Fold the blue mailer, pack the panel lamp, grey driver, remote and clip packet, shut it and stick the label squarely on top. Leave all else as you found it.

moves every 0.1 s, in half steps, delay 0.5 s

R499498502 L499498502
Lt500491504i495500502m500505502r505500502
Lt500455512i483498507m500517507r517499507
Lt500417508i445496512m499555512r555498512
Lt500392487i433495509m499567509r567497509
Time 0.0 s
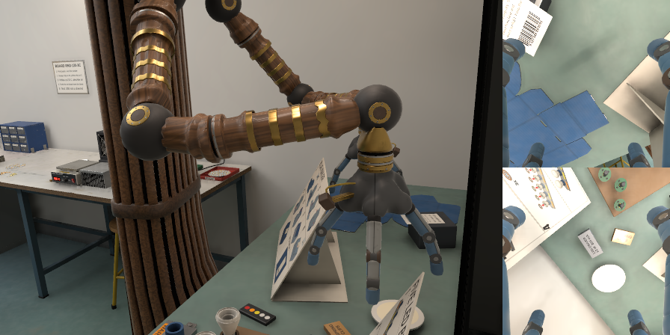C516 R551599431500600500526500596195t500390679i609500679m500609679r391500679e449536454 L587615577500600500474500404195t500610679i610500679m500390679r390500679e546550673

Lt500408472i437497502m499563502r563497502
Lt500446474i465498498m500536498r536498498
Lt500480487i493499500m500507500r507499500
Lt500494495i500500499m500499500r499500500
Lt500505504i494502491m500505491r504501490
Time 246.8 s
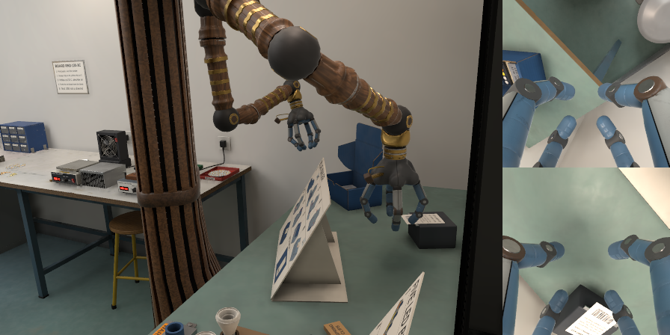C516 R595624536500600501516499599084t500448679i552500679m500552679r449500679e522505483 L560615740520593470416532544049t500535679i534500679m500466679r465500679e471570693

R468496399498484500500e465472479
R462498401500484500500e459478481
R458498400500482500500e457482483
R453496406500482500500e457484485
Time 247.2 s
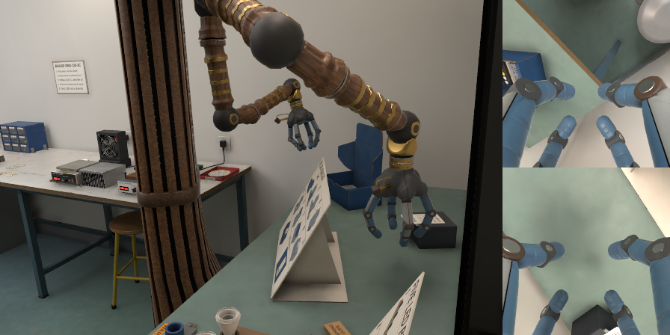C516 R591624512500600500505500600084t500448679i552500679m500552679r449500679e512498476 L560615740520593470416532544049t500535679i534500679m500466679r465500679e471570693

R447496408498484500500e455486486
R441498411498486500500e453484486
R434500417500486500500
R430504418500486500500
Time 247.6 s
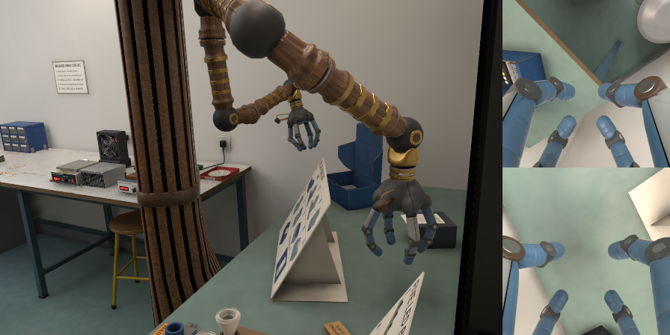C516 R584624490500600500492500600084t500448679i552500679m500552679r449500679e503492471 L560615741520593470416532544049t500535679i534500679m500466679r465500679e471570693

R424508424500488500500
R419514438498492500500
R417518453498494500500e444502500
R425530478e458508503
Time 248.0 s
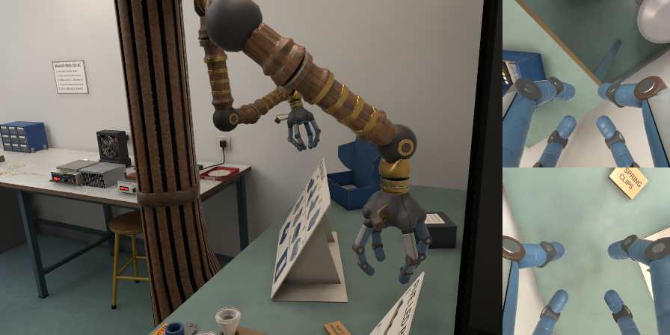C516 R572624470500600500480500598084t500448679i552500679m500552679r449500679e492488467 L560615740520593470416532544049t500535679i534500679m500466679r465500679e471570693

R436542499e469518506
R447548516
R452548522
R471530518
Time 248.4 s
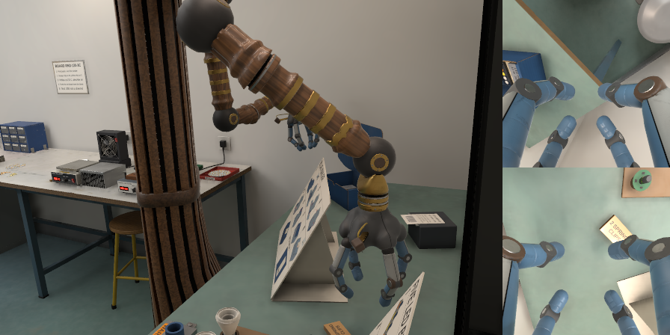C516 R556627454500600500472500596084t500448679i552500679m500552679r449500679e479488466 L560615740520593470416532544049t500535679i534500679m500466679r465500679e471571693

hold
hold
hold
hold
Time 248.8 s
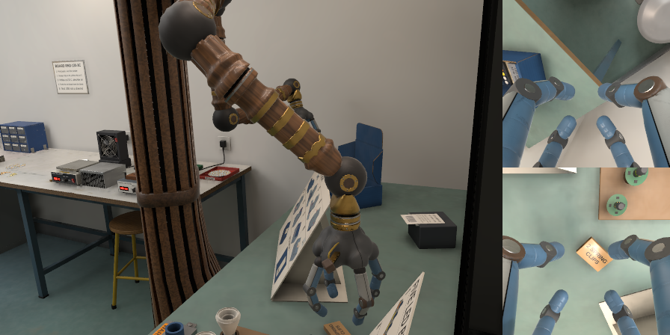C516 R542636454500600500471500596084t500448679i552500679m500552679r449500679e470491467 L560615741520593470416532544049t500535679i534500679m500466679r465500679e471570694

hold
R498496504
hold
R498496504
hold
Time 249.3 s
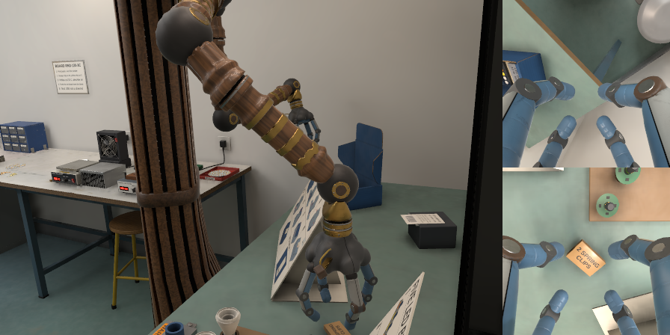C516 R540639455500600500471500596084t500448679i552500679m500552679r449500679e468493468 L560615740520593470416532544049t500535679i534500679m500466679r465500679e471570693

hold
R500518504t500503500i498500500m500498500r503500500
R500538504t500505500i495500500m500495500r505500500
R498544504500502500500
R498538502i496500499m500496499r504500499
R498536502t500505499i492500498m500492498r509500498
R498534502t500500501i500500501m500499500r500499500
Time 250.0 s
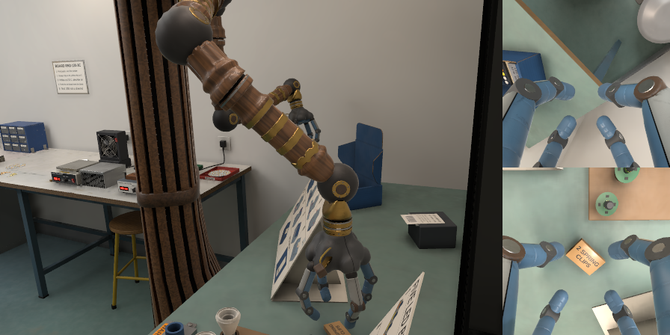C516 R540638456500600500471500596084t500448679i552500679m500552679r449500679e468493468 L560615740520593470416532544049t500535679i534500679m500466679r465500679e471570693

R498520502t500499500i501500501m500501501r498500501
hold
hold
Ri502500501r497500501
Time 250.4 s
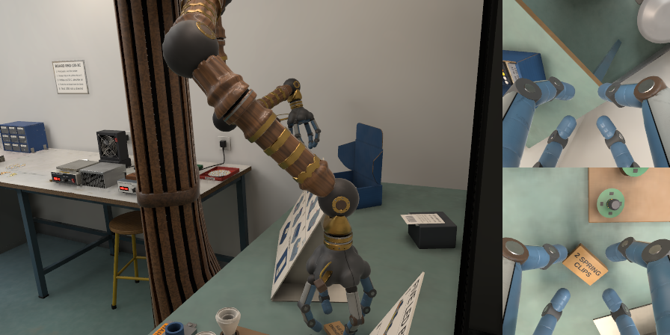C516 R540647456500600500472500596074t500453679i547500678m500547678r453500679e471500470 L560615740520593470416532544049t500535679i534500679m500466679r465500679e471570693

Rt500502501i498500501m500498501r501500501
Rt500508500i492500500m500493500r507500500
Rt500512500i488500500m500489500r511500500
Rt500513500i487500500m500488500r512500500
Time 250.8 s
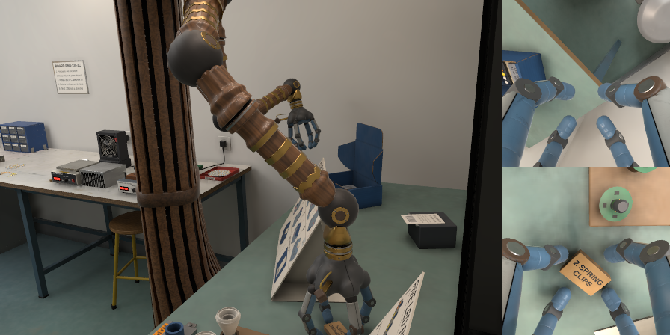C516 R540652456500600500472500596071t500455679i545500679m500545678r455500678e472504472 L560615741520593470416532544049t500535679i534500679m500466679r465500679e471570693

Rt500502500i499500500m500499500r501500500
Rt500502498i498500498m500495497r502500498
Rt500504496i496500496m500491495r504500496
Rr505500497
Rt500506498i495500498m500491497r505500498
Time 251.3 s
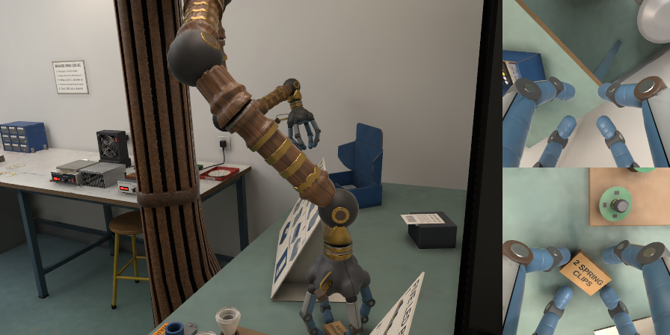C516 R540652456500600500472500596060t500460679i539500679m500540679r460500679e472504472 L560615741520593470416532544049t500535679i534500679m500466679r465500679e471570693

Rm500492498r503500500
hold
hold
hold
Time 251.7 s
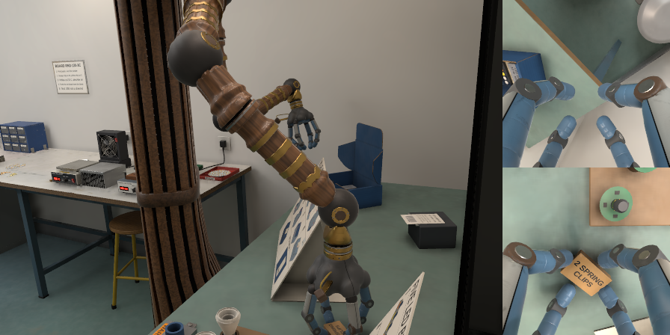C516 R540652456500600500471500596056t500462678i533500677m500538678r466500677e472504472 L560615740520593470416532544049t500535679i534500679m500466679r465500679e471570693

R498480502e500484494
R498460502e493468487
R498438500e483454483
R502424500e483446481
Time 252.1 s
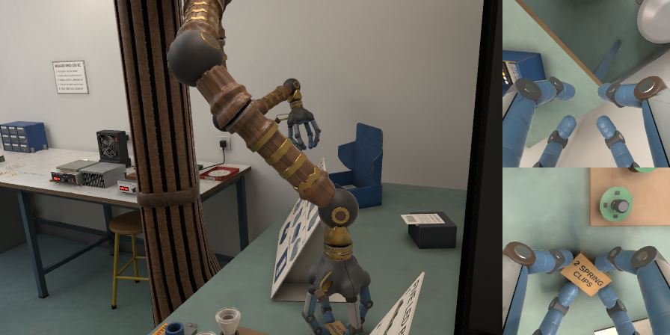C516 R540652456500600500471500596055t500462678i529500675m500537678r471500676e472504472 L560615741520593470416532544049t500535679i534500679m500466679r465500679e471570693

R523416492e499444482
R547420484e521454486
R573434492e547470490
R586452509e563484495
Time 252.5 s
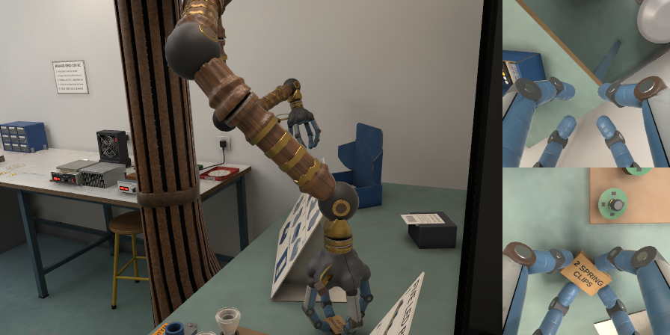C516 R540648456500600500472500596055t500463678i529500675m500537678r471500676e471501471 L560615740520593470416532544049t500535679i534500679m500466679r465500679e471570693

R585470537500504500500e562496501
R580480560500510500500e562502505
R572486578500512500500e562506507
R566488581500512498500e560508509
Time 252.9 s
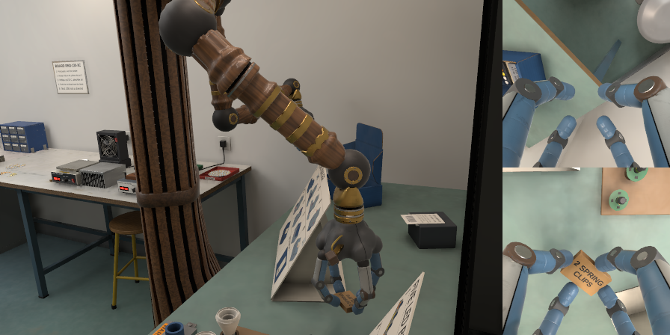C516 R547630454500600499472501596055t500463678i529500675m500537678r471500676e471489467 L560615741520593470416532544049t500535679i534500679m500466679r465500679e471570693

R559494587500512498500
R557496589500514500500
R551498594500516500500
R545498598500516498500
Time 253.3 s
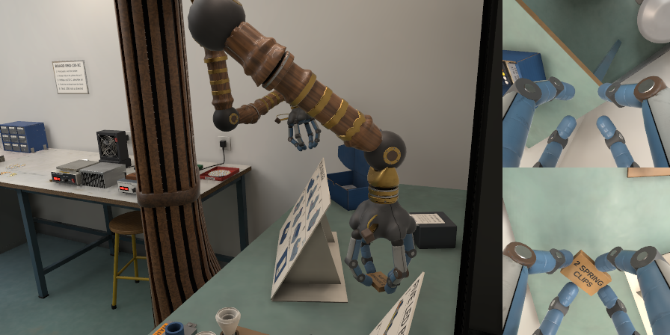C516 R566624463500600500476500597055t500463678i529500675m500537678r471500676e484487466 L560615740520593470416532544049t500535679i534500679m500466679r465500679e471570693

R538498599500516498500e551518518
R534498601500518500500e553518520
R528498602500518500500i498499500e550524524
R524498604500516500500e546526526
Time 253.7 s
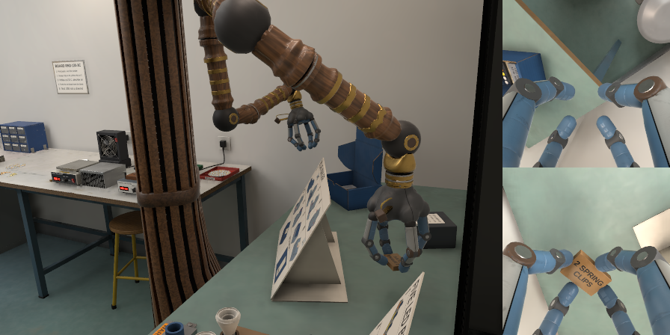C516 R580623482500600500486500599055t500463678i529500675m500537678r471500676e496489469 L560615741520593470416532544049t500535679i534500679m500466679r465500679e471570693

R522498604502514500500e546526528
R518498606502514500500
R516496606500514498500
R512498605500512498500
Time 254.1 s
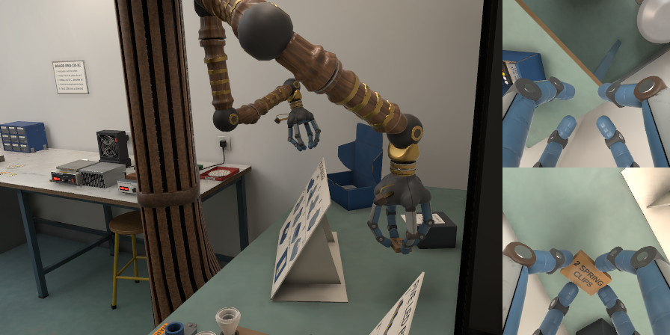C516 R589623503500600500500500600055t500463678i529500675m500537678r471500676e507493472 L560615741520593470416532544049t500535679i534500679m500466679r465500679e471571693

R510498607500512500500
R510498607500512500500e551530542
R506498607500512500500e551528544
R502498600500510500500e545530544
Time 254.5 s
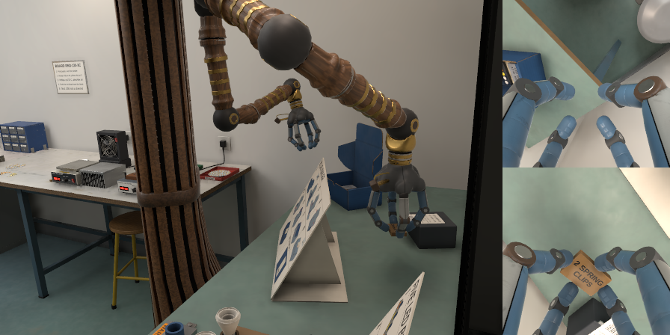C516 R594623526500600500511500599055t500463678i529500676m500537678r471500676e516499478 L560615741520593470416532544049t500535679i534500679m500466679r465500679e471570693

R501498562
R498498520
hold
hold
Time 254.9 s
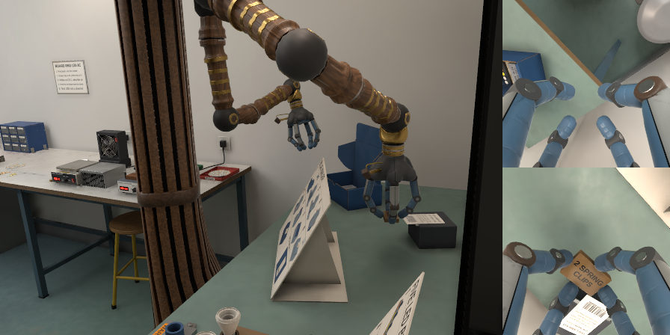C516 R597623546500600500520500598055t500463678i529500676m500537678r471500676e526506486 L560615741520593470416532544049t500535679i534500679m500466679r465500679e471570693

R498498500
Ri498500499
R498498526500504500500
R497498570500508500500
